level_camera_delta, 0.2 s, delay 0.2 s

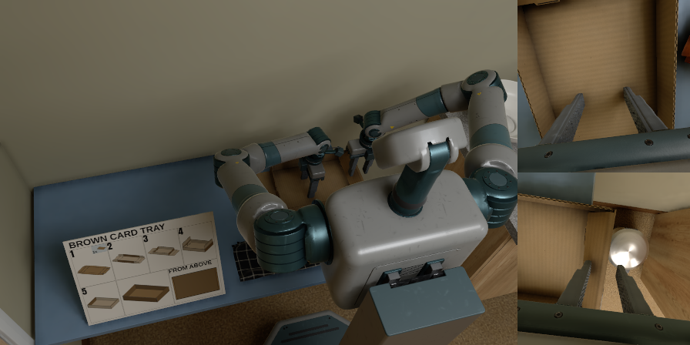R 415 1504 1070, -1 100 0, 97 1 24, 45. L 233 1536 1022, 0 100 0, 24 0 -97, 70. Base. Camera 1550, 3 82 57, 100 -4 0

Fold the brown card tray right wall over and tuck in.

R500506500500500499491 L500509500500500500501 B500500500
